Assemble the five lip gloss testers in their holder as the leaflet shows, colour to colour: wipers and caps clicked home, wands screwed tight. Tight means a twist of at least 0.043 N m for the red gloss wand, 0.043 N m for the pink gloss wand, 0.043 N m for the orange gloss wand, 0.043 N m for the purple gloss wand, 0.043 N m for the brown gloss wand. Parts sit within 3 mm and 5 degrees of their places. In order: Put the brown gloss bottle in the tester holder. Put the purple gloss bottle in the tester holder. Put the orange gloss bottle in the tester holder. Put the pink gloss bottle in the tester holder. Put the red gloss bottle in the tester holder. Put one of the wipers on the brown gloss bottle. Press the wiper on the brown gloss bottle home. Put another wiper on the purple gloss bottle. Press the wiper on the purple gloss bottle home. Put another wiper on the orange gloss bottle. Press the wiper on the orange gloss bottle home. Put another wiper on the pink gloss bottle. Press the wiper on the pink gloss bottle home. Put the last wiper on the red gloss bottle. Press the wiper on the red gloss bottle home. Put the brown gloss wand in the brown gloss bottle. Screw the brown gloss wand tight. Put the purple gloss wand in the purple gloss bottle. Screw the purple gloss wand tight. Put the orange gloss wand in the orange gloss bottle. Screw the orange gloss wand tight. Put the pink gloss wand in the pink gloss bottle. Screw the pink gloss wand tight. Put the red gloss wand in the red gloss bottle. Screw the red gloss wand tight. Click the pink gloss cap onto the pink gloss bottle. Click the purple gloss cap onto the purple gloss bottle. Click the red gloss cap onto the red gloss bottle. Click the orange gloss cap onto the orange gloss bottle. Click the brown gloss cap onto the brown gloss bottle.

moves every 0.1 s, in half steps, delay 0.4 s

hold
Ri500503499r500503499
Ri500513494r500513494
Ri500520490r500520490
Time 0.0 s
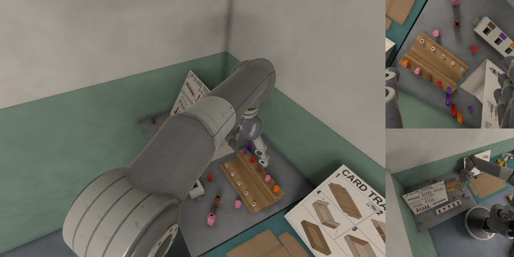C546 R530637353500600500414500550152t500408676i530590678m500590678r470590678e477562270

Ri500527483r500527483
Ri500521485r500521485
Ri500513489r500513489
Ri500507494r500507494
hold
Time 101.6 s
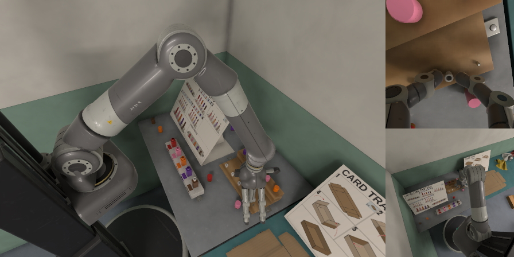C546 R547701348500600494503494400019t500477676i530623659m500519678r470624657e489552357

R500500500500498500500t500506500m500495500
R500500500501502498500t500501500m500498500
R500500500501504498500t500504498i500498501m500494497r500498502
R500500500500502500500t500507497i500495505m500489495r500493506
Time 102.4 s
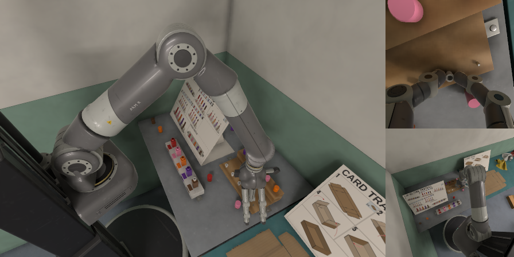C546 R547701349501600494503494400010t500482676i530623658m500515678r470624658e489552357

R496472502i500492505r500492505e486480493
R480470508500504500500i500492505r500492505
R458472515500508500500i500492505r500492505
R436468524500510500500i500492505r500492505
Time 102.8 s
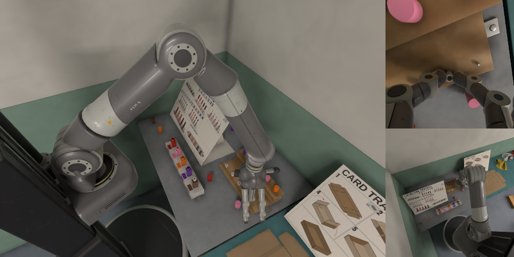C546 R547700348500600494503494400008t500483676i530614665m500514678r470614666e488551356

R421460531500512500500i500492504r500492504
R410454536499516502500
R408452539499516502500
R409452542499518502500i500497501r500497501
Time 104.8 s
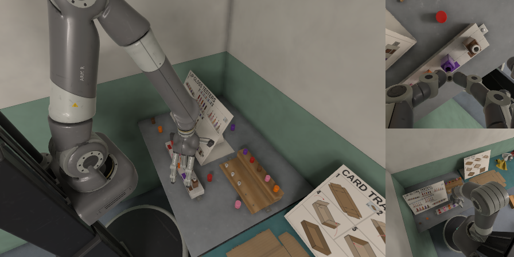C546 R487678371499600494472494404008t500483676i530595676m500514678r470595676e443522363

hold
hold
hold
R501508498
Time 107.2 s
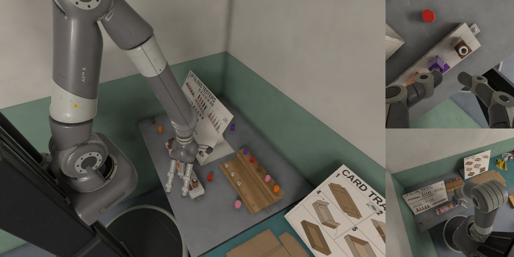C546 R485681365499600494472494404023t500477675i530620661m500523678r470625657e446523362

Rt500494504
R496514495t500493504
R496502495
R501490496t500493504
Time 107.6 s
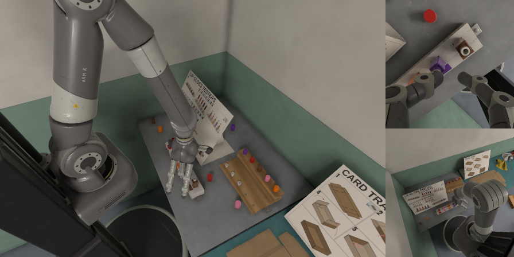C546 R485682365499600495472495404022t500478674i530624658m500523678r470625657e446523361

R518486495496508502500
R539484492497518501500t500499500
R564486490498524499500t500503498
R584488487500526500500t500504498
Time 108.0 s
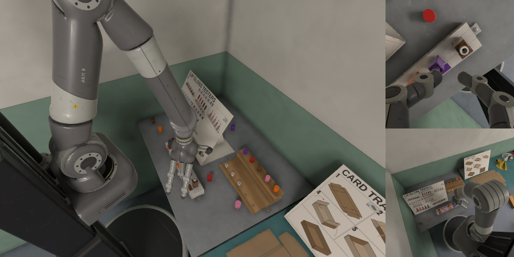C546 R485681365498600495472495404026t500474677i530625657m500523678r470625657e444522361

R595494484500530500500
R602502485500532500500
R603514487500532500500
R599524490501530498500
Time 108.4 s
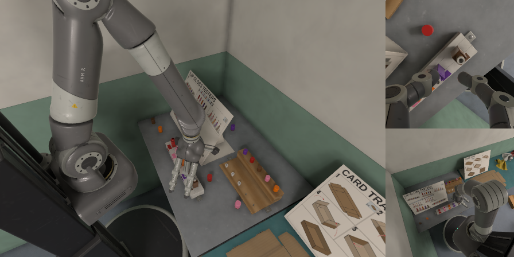C546 R495677363498600494458493409027t500473677i530625657m500523678r470625657e449524362

R595538492501530498500e575554514
R590548496499528497500e575560514
R578552499499524497500
R563548504501518498500
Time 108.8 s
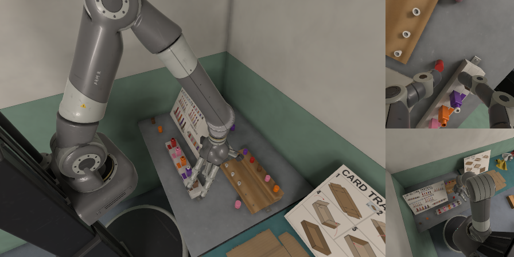C546 R518679360495600495438493422025t500474676i530625657m500523678r470625657e463533367

R545536504501510498500
R531524504502506497500
R513512502
R503504499499500497500
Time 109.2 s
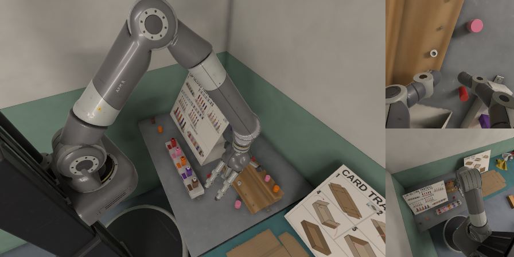C546 R536689360494600495424493436025t500474676i530625657m500523678r470625657e478546371

R500500500
hold
R500502500
R498514499
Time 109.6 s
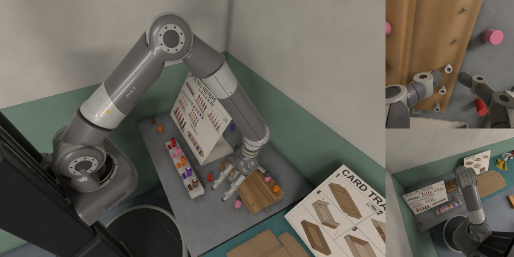C546 R542694360495600496421494439025t500474676i530625657m500523678r470625657e481550371

R498526499t500502499m500499499
R498532499t500505498i500498501m500494498r500499501
R498530499t500501500i500500499m500499500r500500499
R500518500t500503499i500499501m500496499r500499501
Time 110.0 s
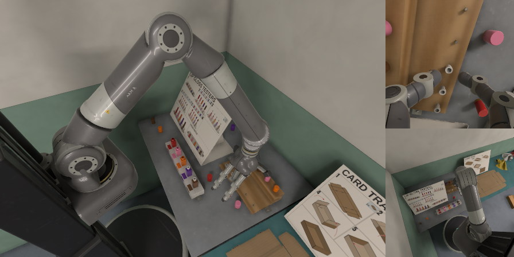C546 R542694361495600496421494439025t500474676i530625657m500523678r470625657e482551372

R500506500t500506498i500496504m500491497r500496503
Rt500500501i500501500m500501501r500504497
Rt500498501r500503497
hold
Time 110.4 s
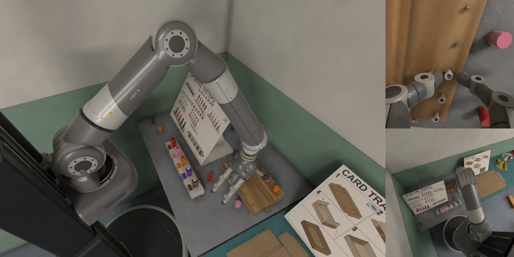C546 R542701360495600496421494439020t500477675i530623658m500520677r470623659e485554372

Rt500501501m500499501
R500500500500498500500t500504500m500495500
R500500500500496500500t500505500
Rt500505500m500494500
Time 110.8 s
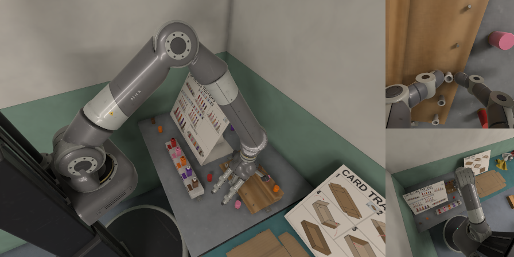C546 R542701360495600496421494439019t500478676i530624658m500520678r470624657e485554372

R500500500500502500500t500505500m500495500
R500500500500504500500t500502499m500496498
Rt500505497i500497502m500491495r500495504
Rt500508496i500493506m500486493r500493506
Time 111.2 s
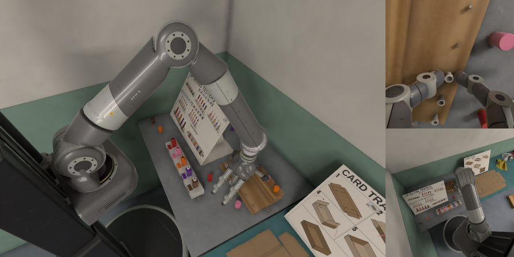C546 R542701360495600496422494438012t500481676i530624657m500516678r470624657e485554372

Rt500509496i500493506r500492506
R500498500i500492506r500492506
R500486500i500492506r500492506
R497472501i500492506m500487495r500492505
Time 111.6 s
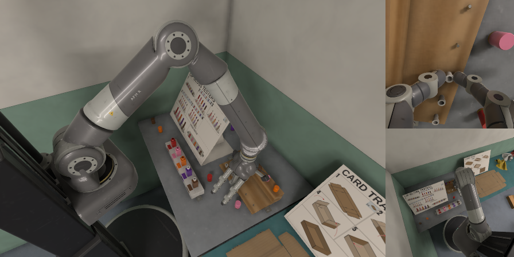C546 R542701360495600496421494439009t500482676i530621660m500514677r470620660e485554372

R486462507i500492505r500492505
R468458515500498500500i500492505r500492505
R450446524500492500500r500492505
R434432533500486500500i500494503r500492504
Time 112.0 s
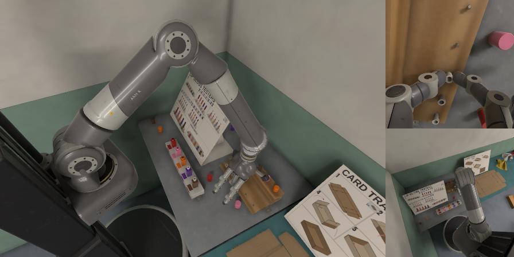C546 R542699360495600496421494439008t500482675i530613667m500514677r470612667e483552372

R422428537499482502500r500493504
R413434540499480502500i500495502r500494503e414436488
R402454542499478502500i500495502
R394472542499478502500i500495502
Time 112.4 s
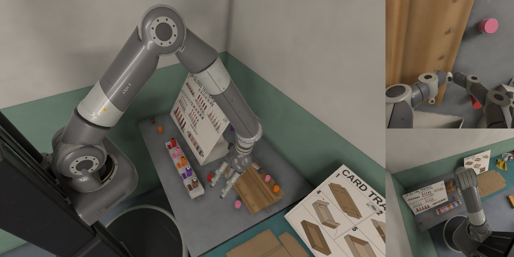C546 R533688364496600496424495436008t500482675i530604672m500514677r470602673e471541372

R390490544499482502500
R392504543499486502500
R397512539501490503500
R406512535501494503500
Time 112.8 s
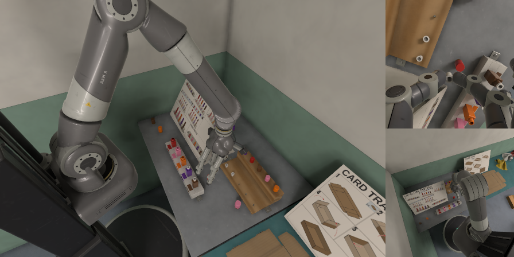C546 R513676373497600495435495425008t500482675i530597675m500514677r470595676e452528370

R426508527499496502500
R449506519
R472502510
R491500503
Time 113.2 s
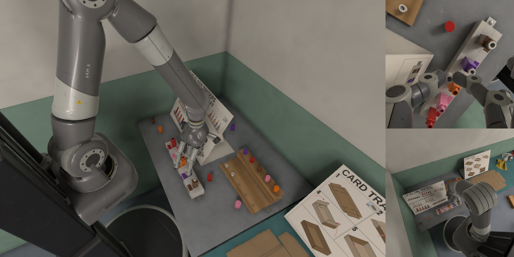C546 R490677381497600495442494418008t500482675i530595676m500514677r470595676e440524369

hold
hold
R500512500502498501500
R501522498
